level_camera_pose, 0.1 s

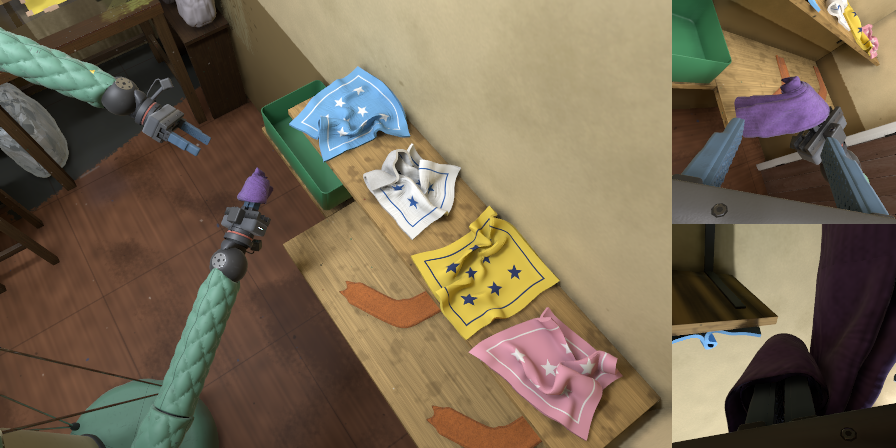R -206 1025 601, 31 -19 93, -81 46 36, 4. L -348 970 686, 83 41 -38, -8 -58 -81, 69. Base. Camera 2079, -2 90 43, 100 2 0
R448756400531481593419546536004 L413742421583541462492442419069 B500500500

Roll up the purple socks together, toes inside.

R449757400531482593416542536000
